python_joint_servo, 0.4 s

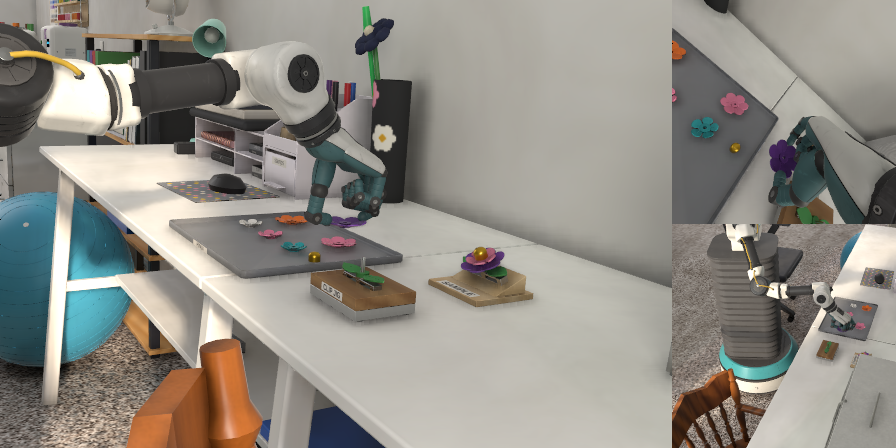R joints 16 38 82 31 -61 9, 514 -501 67, 0 0 -100, 97 -23 0, 26, tips 16 19 106, 16 77 108, 6 44 68, -10 41 60, -21 40 55. Torso joints 332. Base. Camera -227 -1174 291, 72 66 -22, 69 -73 5
arm.servo_j([0.287, 0.657, 1.427, 0.542, -1.058, 0.160])
arm.gripper.move(0.026)
arm.move_thumb(0.016, 0.019, 0.106)
arm.move_index(0.016, 0.077, 0.108)
arm.move_middle(0.006, 0.044, 0.068)
arm.move_ring(-0.010, 0.041, 0.060)
arm.move_little(-0.021, 0.040, 0.055)
torso.move(0.332)
base.move(0.000, 0.000, 0.000)

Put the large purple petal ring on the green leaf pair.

arm.servo_j([0.093, 0.912, 1.448, 0.730, -0.918, 0.291])
arm.gripper.move(0.011)
arm.move_thumb(0.017, 0.023, 0.106)
arm.move_index(0.016, 0.073, 0.107)
